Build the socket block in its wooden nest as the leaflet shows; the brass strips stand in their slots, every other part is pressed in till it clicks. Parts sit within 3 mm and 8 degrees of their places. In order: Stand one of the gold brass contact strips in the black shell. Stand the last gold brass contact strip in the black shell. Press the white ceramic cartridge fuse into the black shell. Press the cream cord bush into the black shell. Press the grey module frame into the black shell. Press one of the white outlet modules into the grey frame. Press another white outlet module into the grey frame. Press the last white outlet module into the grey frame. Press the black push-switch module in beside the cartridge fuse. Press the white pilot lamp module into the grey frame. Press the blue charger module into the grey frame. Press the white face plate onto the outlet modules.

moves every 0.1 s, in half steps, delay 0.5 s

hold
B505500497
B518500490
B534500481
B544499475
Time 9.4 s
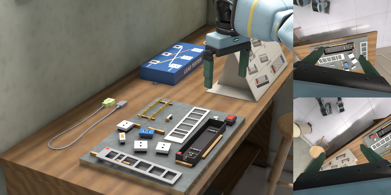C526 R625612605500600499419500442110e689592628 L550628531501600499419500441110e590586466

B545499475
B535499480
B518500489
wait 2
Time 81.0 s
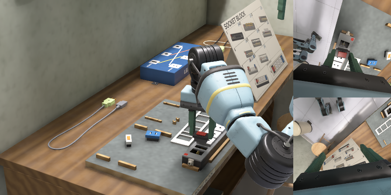C526 R620612629500600499414500449110e686592647 L536667530501600501410500544041e568645468

hold
L502508500
L502518500
L502518500502500500500
L500514500
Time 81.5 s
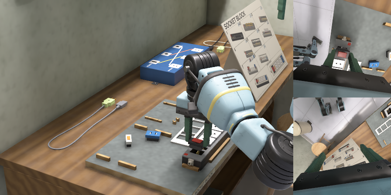C526 R620612629500600499414500449110e686592647 L534670527500600500414500551041e571644466

L500514500
L500516500
L500518500
L498520500
L498524500
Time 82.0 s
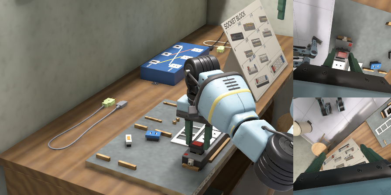C526 R620612629500600499414500449110e686592647 L535673527500600500414500551041e572645465

L500524500
hold
hold
L500510500500500498510
L500500500500500498509
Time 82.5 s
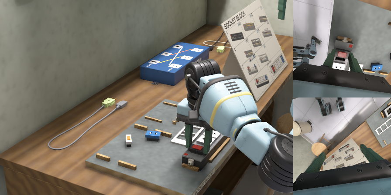C526 R620612629500600499414500449110e686592647 L535676527499600501414499551041e573645464

hold
L500492500
L500478500
L498464502500502500500
L484466508500510500500
L466478517500518500500
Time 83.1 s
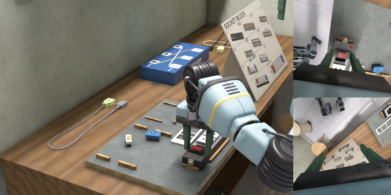C526 R620612629500600499414500449110e686592647 L534677527501600500414500551050e573645465

L441490532500534500500
L415498545500550502500
L404502553498558502500
L400504555498560502500
L400504555500562502500
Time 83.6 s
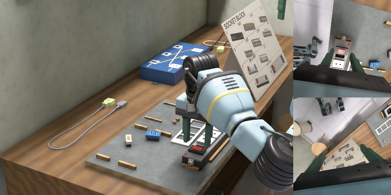C526 R620612629500600499414500449110e686592647 L532670528500600501417500555050e568644468

L400504553500562502500
L403504551500556502500
L415508545500550504500
L445516530500534504500
L470522515500518502500
